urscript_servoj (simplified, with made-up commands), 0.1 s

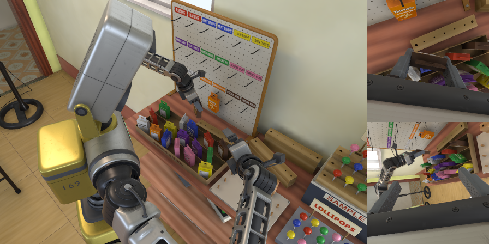R joints 73 73 -66 122 -56 45 -152, 405 -125 355, 23 85 -47, 26 -52 -81, 110. L joints 93 67 -105 115 68 -60 47, 472 281 185, 41 -6 -91, -14 -99 0, 55. Torso joints 479. Base. Camera 62 -569 1002, 26 66 -70, 92 -38 -1
right: servoj([1.2701, 1.2738, -1.1547, 2.1337, -0.9818, 0.7854, -2.6464])
right: rq_move(0)
left: servoj([1.6256, 1.1752, -1.8390, 2.0096, 1.1805, -1.0481, 0.8125])
left: rq_move(129)
set_torso([0.479])
set_base([0.000, 0.000, 0.0000])

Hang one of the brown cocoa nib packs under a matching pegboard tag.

right: servoj([1.2776, 1.2730, -1.1503, 2.1329, -0.9782, 0.7931, -2.6386])
left: servoj([1.5918, 0.8940, -1.8550, 1.7646, 1.1110, -1.1251, 1.2215])
left: rq_move(136)
set_torso([0.476])
set_base([0.000, 0.000, 0.0003])
